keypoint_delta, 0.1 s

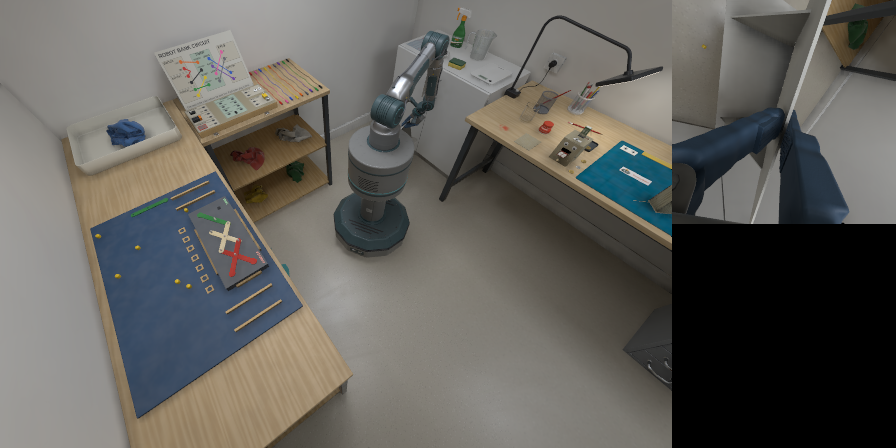R 438 1225 1639, -40 87 30, -71 -50 50, 2. Base. Camera 1778, -2 83 56, 100 2 0

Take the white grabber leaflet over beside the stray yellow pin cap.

R501555500496498503503503499 B500500500
